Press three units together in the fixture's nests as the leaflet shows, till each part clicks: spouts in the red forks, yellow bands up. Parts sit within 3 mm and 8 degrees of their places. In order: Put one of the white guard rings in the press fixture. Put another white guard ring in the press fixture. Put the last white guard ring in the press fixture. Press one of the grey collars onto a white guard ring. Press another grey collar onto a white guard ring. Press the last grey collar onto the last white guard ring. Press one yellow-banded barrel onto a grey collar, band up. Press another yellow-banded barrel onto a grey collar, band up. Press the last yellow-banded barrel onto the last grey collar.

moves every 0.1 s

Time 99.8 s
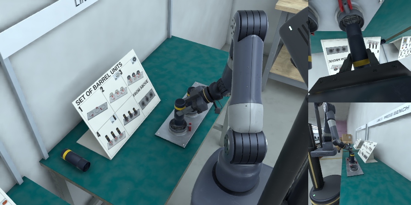C544 R522736481418557501499500400044e571621456

R501504501
hold
hold
R500500499
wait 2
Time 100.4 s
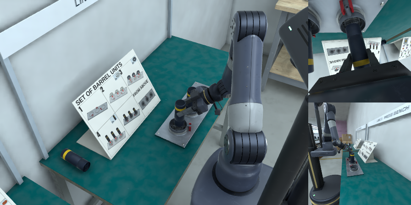C544 R522737481418557501499500400044e571622457

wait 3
R499500499
R498500499
R499500499
hold
hold
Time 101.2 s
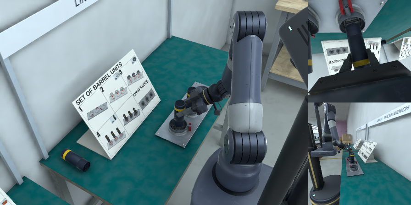C544 R522737481418557501499500400044e571622457

R499502499
R497505499
R498507499
R499507500
